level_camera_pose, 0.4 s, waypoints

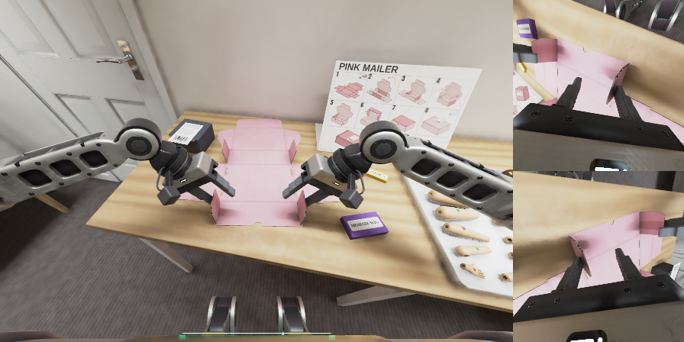R 104 366 233, -53 85 0, -85 -53 1, 60. L -93 366 240, 52 85 0, -85 52 1, 60. Base. Head 0 49. Camera 1247, 0 75 66, 100 0 0
R526591308447585500415447501060 L477591310552585500415552501060 B500500500 E500500

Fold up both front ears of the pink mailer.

R515598308441581501419441501060 L488598309559581499419559501060
